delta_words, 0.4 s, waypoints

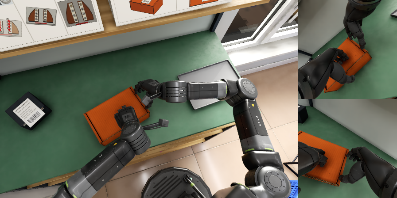R -8 715 304, -24 96 -17, -49 3 87, 68, tips 16 6 124, 22 90 125, 4 87 125, -13 88 122, -27 90 109. L -51 716 202, -1 100 2, 37 2 -93, 61, tips 15 -8 124, 20 -84 125, 5 -84 125, -13 -78 122, -27 -80 109. Base. Camera 1652, 3 92 39, 100 -3 0

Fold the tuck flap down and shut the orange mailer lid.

R left 1 up 8 away 2 tipnear 1 tipright 2 open 1t499499501i499499500m500502500r500503500l500501499 L left 16 up 44 near 9 tipnear 1 open 6t500503500i500497500m500498501r500492500l500493500 B500500500
